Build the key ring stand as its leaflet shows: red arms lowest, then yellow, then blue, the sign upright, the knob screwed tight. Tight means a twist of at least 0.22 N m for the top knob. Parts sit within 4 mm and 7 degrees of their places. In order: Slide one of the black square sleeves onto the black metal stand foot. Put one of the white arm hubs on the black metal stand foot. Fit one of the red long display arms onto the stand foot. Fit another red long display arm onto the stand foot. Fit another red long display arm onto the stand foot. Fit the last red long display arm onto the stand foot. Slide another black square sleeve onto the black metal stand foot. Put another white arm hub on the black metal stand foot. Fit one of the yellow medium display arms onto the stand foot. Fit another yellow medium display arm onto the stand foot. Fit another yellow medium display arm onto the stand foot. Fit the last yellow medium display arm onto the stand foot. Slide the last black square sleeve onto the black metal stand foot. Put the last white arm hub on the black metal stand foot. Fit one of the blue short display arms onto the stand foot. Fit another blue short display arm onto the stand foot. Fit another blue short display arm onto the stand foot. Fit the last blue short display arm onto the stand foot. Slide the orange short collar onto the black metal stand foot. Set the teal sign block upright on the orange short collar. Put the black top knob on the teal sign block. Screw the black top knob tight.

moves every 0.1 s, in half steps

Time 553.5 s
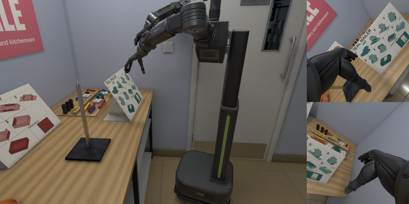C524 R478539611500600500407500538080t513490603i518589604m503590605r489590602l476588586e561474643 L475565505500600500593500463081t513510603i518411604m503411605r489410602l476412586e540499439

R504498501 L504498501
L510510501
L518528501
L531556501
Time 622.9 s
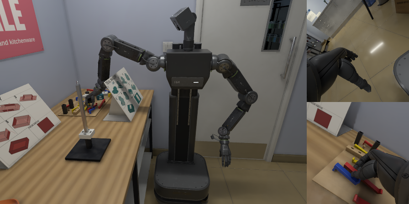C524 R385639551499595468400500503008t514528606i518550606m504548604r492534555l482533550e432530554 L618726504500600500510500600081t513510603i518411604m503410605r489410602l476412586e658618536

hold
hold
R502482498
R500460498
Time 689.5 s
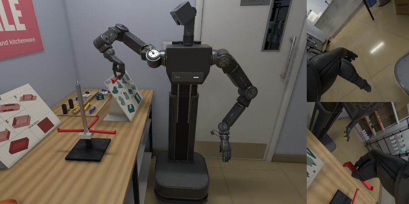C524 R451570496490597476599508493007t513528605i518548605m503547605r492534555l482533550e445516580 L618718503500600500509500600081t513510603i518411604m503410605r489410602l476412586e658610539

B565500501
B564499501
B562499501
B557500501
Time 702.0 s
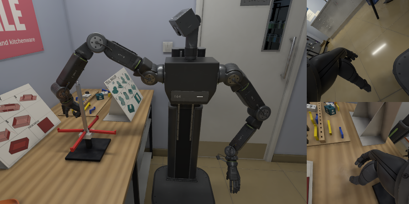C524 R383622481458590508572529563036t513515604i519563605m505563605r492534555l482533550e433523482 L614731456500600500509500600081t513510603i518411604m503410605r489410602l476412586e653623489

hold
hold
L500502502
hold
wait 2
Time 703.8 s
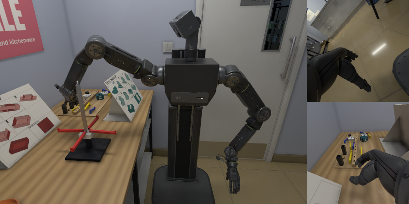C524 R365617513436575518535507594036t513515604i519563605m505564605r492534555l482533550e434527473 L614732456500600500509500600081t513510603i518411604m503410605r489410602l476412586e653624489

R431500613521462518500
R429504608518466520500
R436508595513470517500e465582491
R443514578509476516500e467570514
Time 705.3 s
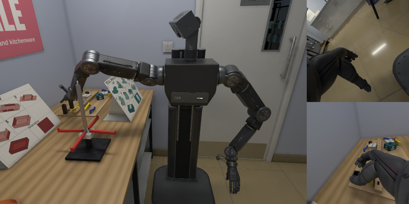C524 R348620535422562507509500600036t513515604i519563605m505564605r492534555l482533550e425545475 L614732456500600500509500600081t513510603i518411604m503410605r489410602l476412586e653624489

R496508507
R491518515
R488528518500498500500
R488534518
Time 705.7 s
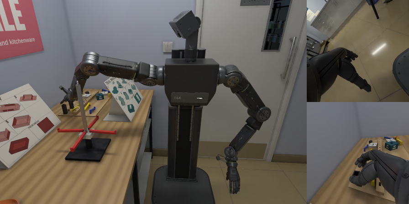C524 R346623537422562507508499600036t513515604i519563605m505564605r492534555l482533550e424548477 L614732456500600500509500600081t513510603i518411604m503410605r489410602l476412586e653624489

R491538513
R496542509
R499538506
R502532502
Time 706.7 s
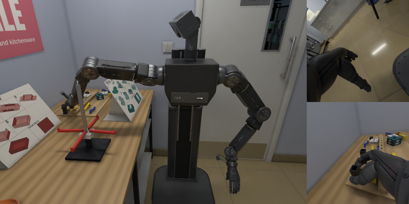C524 R345632538422562506508500600036t513515604i519563605m505564605r492534555l482533550e421554483 L614732456500600500509500600081t513510603i518411604m503410605r489410602l476412586e653624489

Rt501510500i498491500m498490500
Ri499491500
hold
Rt500503500m500497500
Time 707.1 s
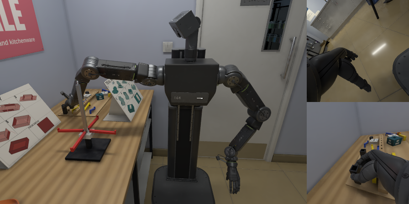C524 R345632538422562506508500600020t514523605i518555606m503555605r492534555l482533550e421554483 L614732456500600500509500600081t513510603i518411604m503410605r489410602l476412586e653624489

Rt500506500i499496499m500496500
Rt500508499i499495498m500495499
Rt500510498i499494498
Rt500512497i500494498m500495497
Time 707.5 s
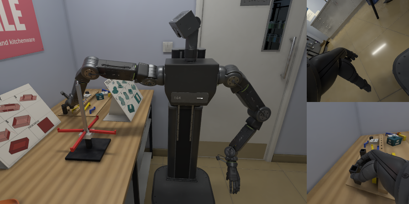C524 R345632538422562506508500600018t514523605i517554605m503553606r492534555l482533550e421554483 L614732456500600500509500600081t513510603i518411604m503410605r489410602l476412586e653624489

Rt500514496i500493498
Rt500515496i500493499
hold
hold
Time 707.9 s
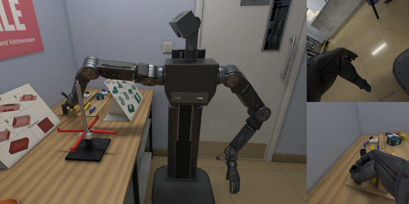C524 R345632538422562506508500600017t514524605i517554606m503554605r492534555l482533550e421554483 L614732456500600500509500600081t513510603i518411604m503410605r489410602l476412586e653624489

R502478500
R502460498
R503444495498494502500
R507438487498488500500
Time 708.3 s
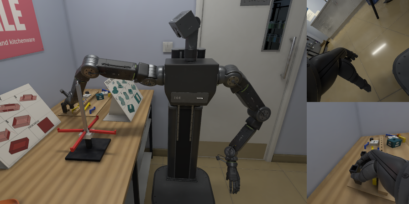C524 R345627538421562506507500600017t513524605i517554606m503554605r492534555l482533550e422551481 L614732456500600500509500600081t513510603i518411604m503410605r489410602l476412586e653624489

R510434469498480500500
R515434448498472500500
R520434420496466499500e534408503
R524436399496462501500e541406500
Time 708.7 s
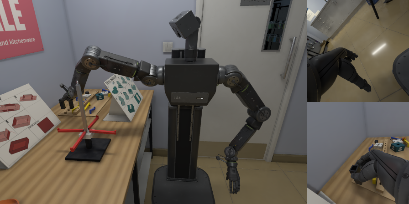C524 R347617530422562494494501600017t513524605i517554606m503554605r492534555l482533550e426539481 L614732456500600500509500600081t513510603i518411604m503410605r489410602l476412586e653624489

R525436385496462501500
R527440375498462502500e548416504
R527442373498462500500e549418518
R527442373498462500500e550424535
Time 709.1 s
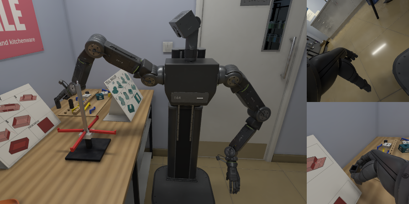C524 R350608511424561478473502596017t513524605i517554606m503554605r492534555l482533550e434525480 L614732456500600500509500600081t513510603i518411604m503410605r489410602l476412586e653624489

R527442373498464500500e547430548
R529440373500466502500e544438554
R529438373500466502500e542446557
R531436376500466502500e539456559
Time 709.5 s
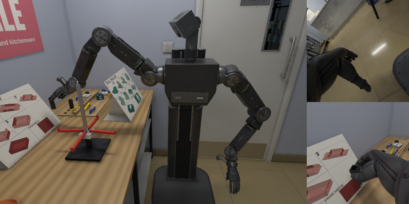C524 R354599490430561464456503590017t513524605i517554606m503554605r492534555l482533550e441514487 L614732456500600500509500600081t513510603i518411604m503410605r489410602l476412586e653624489

R533432376500466502500e537464560
R535428378500466500500e535470560
R536422383500468500500e531474559
R539418387500468500500e529480557
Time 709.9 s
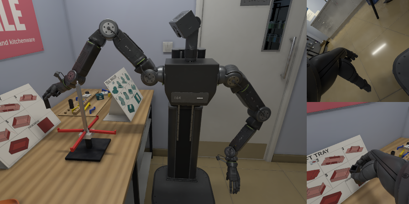C524 R359588470437561452441502581017t513524605i517554606m503554605r492534555l482533550e447509496 L614732456500600500509500600081t513510603i518411604m503410605r489410602l476412586e653624489

R544412395500470502500e524490572
R548406404500470502500e518500583
R555402419502474500500e514512595
R560400435502476500500e511520596
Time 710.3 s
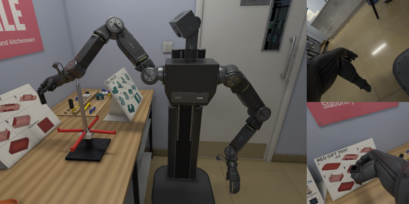C524 R366574454444561443429501571017t513524605i517554606m503554605r492534555l482533550e451508507 L614732456500600500509500600081t513510603i518411604m503410605r489410602l476412586e653624489

R560408457502482500500e508526591
R558420475502486500500e506528581
R549438489502490500500e505526566
R539454498e504522552
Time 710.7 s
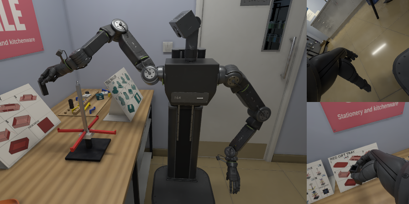C524 R375561449449561440424500565017t513524605i517554606m503554605r492534555l482533550e452511520 L614732456500600500509500600081t513510603i518411604m503410605r489410602l476412586e653624489

R526472501e502516533
hold
hold
hold
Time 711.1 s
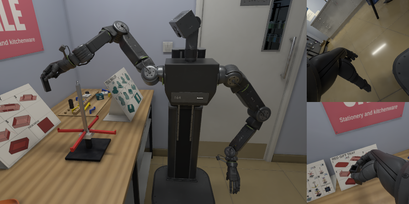C524 R379557449450561439423500564017t513524605i517554606m503554605r492534555l482533550e453513525 L614732456500600500509500600081t513510603i518411604m503410605r489410602l476412586e653624489

hold
hold
hold
B497502498
B490506491
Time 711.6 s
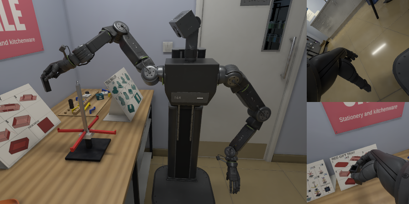C524 R379558450450562439423500564017t513524605i517554606m503554605r492534555l482533550e453513525 L614732456500600501509499600081t513510603i518411604m503410605r489410602l476412586e653624489

R504496503 B479512482
B468519473
B459525466
B453529461
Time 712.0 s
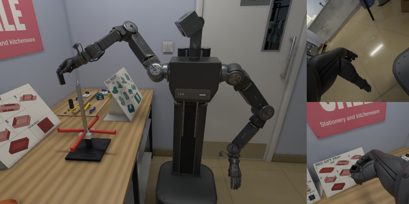C524 R385557480444561444429500571017t513524605i517554606m503554605r492534555l482533550e465513545 L620732465500600500518500598081t513510603i518411604m503410605r489410602l476412586e661624493

B450532457
B448533455
B449532456
B452530459
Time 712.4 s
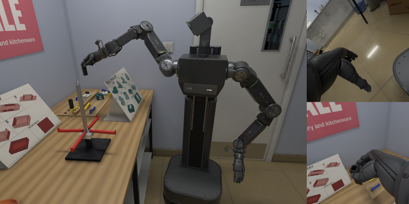C524 R401557523437561452439500579017t513524605i517554606m503554605r492534555l482533550e487513577 L631732477500600500531500595081t513510603i518411604m503410605r489410602l476412586e675624499

B458527464
B466521471
B475515479
B486508488
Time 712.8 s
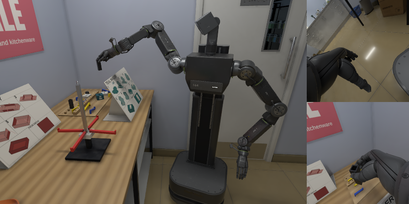C524 R413557548433561457446500584017t513524605i517554606m503554605r492534555l482533550e505513596 L639732483500600500539500592081t513510603i518411604m503410605r489410602l476412586e685624502

hold
hold
hold
hold
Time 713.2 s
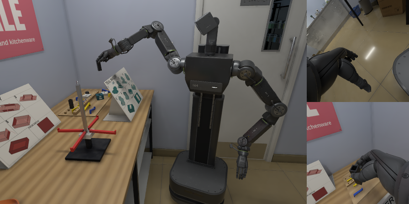C524 R412557548434561457446500584017t513524605i517554606m503554605r492534555l482533550e506513598 L638732483500600500539500592081t513510603i518411604m503410605r489410602l476412586e686624502

hold
hold
hold
hold
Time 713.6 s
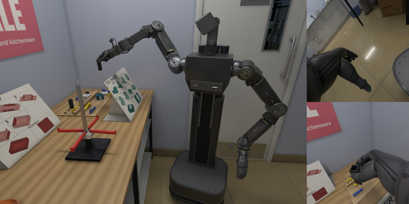C524 R412557548433561457446500584017t513524605i517554606m503554605r492534555l482533550e506513598 L639732483500600500539500592081t513510603i518411604m503410605r489410602l476412586e686624502

R500494482500496500500e488510503
R502488462500494500500e473524507
R498482434500486498500e450540506
R494480410500482498500e432554502
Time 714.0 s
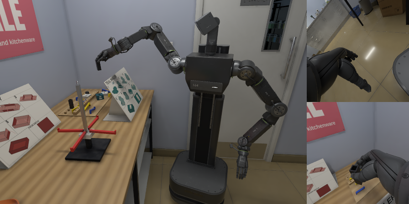C524 R412555542436562455442500582017t513524605i517554606m503554605r492534555l482533550e503516598 L639732483500600500539500592081t513510603i518411604m503410605r489410602l476412586e686624502

R487478391500474498500e420556487
R484480377498470500500e422546469
R485482369498466500500
R487484367498464500500
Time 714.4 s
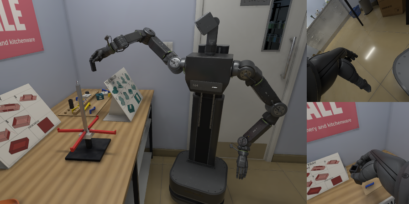C524 R409552522445562445430501571017t513524605i517554606m503554605r492534555l482533550e490523595 L639732483500600500539500592081t513510603i518411604m503410605r489410602l476412586e686624502

R490486364498462500500
R492488364498462500500
R494488364498462500500
R498488363498460502500
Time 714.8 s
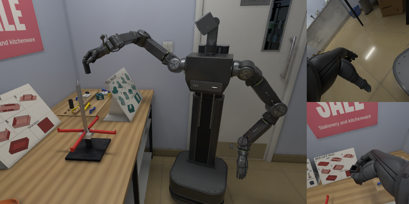C524 R408550500457563435417501556017t513524605i517554606m503554605r492534555l482533550e481526584 L639732483500600500539500592081t513510603i518411604m503410605r489410602l476412586e686624502

R506488362498460502500
R513486364496458502500
R519484365496458502500
R525480366498458502500
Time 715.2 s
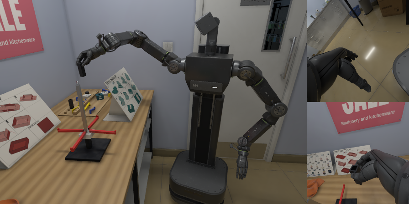C524 R409548478472562427407501537017t513524605i517554606m503554605r492534555l482533550e476526571 L639732483500600500539500592081t513510603i518411604m503410605r489410602l476412586e686624502

R532474374498458502500
R535468383498458502500
R535462401498460502500
R529460422498466502500
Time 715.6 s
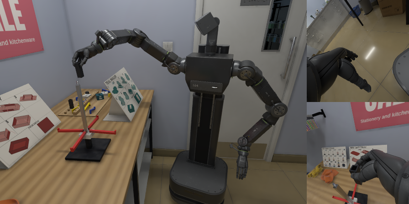C524 R414544460488563423401501516017t513524605i517554606m503554605r492534555l482533550e475524559 L639732483500600500539500592081t513510603i518411604m503410605r489410602l476412586e686624502

R524462445498472502500
R518468464498478502500
R512478481
hold
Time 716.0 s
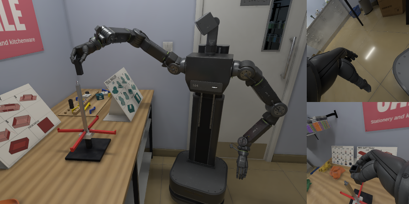C524 R417540454496562422400500505017t513524605i517554606m503554605r492534555l482533550e475523555 L639732483500600500539500592081t513510603i518411604m503410605r489410602l476412586e686624502

hold
R504496500
hold
hold
R502498502
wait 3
R505500487498500500500
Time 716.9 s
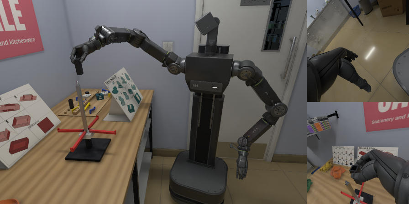C524 R417539453497562422400500504017t513524605i517554606m503554605r492534555l482533550e475523554 L639732483500600500539500592081t513510603i518411604m503410605r489410602l476412586e686624502

R507502471496500500500
R507504459494502501500
R509506453
R509506453494502503500
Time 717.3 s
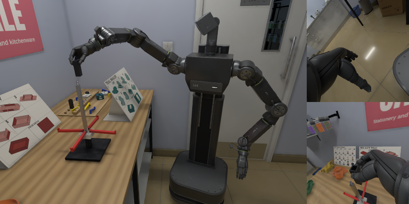C524 R418540448496560420400500504017t513524605i517554606m503554605r492534555l482533550e476523549 L639732483500600500539500592081t513510603i518411604m503410605r489410602l476412586e686624502

R509504453494502503500
R510508461494502503500
R507516469
R506528481
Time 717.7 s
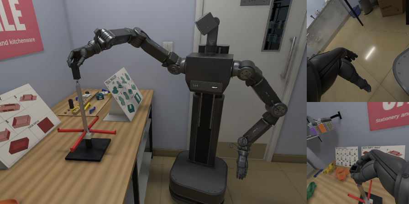C524 R418541440495558419400499505017t513524605i517554606m503554605r492534555l482533550e477522543 L639732483500600500539500592081t513510603i518411604m503410605r489410602l476412586e686624502

R503538492
R502540498
R502538502
R502526502
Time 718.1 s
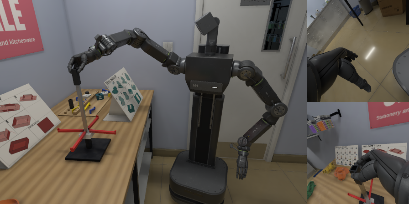C524 R419548439495558418400499506017t513524605i517554606m503554605r492534555l482533550e476523542 L639732483500600500539500592081t513510603i518411604m503410605r489410602l476412586e686624502

hold
hold
hold
hold
hold
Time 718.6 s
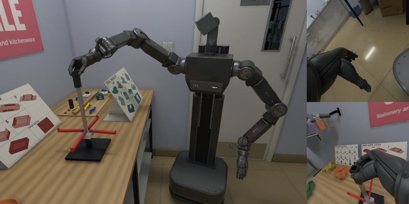C524 R419550439495558419400499506017t513524605i517554606m503554605r492534555l482533550e476523542 L639732483500600500539500592081t513510603i518411604m503410605r489410602l476412586e686624502

hold
R502518502
R502540502
R502570502
R500592502
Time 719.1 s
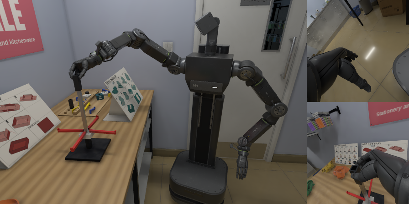C524 R419555439494558419400498506017t513524605i517554606m503554605r492534555l482533550e476524542 L639732483500600500539500592081t513510603i518411604m503410605r489410602l476412586e686624502

R500606502
R502614502
R502618502
R502620502
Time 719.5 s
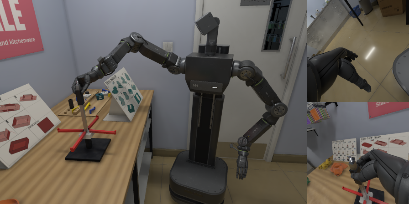C524 R418573439494558419400498506017t513524605i517554606m503554605r492534555l482533550e472530541 L639732483500600500539500592081t513510603i518411604m503410605r489410602l476412586e686624502

R502618502
R502616502
R502606502
R502596502
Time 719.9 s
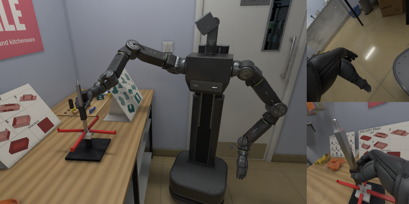C524 R419591439495558419400499506017t513524605i517554606m503554605r492534555l482533550e467540539 L639732483500600500539500592081t513510603i518411604m503410605r489410602l476412586e686624502

R502582502
R502570502
R502554502
R502540502
